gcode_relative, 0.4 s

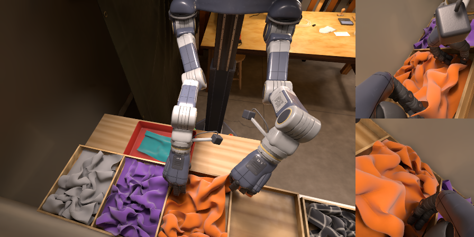R 746 -58 402, 3 0 -100, 100 1 3, 23, tips 15 29 124, 23 67 125, 6 67 125, -10 40 66, -21 39 59. L 730 102 468, 8 -6 -99, -79 61 -11, 0, tips 15 -38 125, 25 -48 125, 7 -50 127, -10 -43 56, -22 -41 51. Base. Camera 925 16 1017, -57 -21 -80, -26 96 -7

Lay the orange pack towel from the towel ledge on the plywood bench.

T1 G91 G1 X0.3 Y-0.1 Z-1.6 A0.0 B0.0 C0.0 S25.6
T1 M100 (thumb) 0.2 2.3 0.4
T1 M100 (index) 0.0 -2.1 0.0
T1 M100 (middle) 0.0 -1.6 0.0
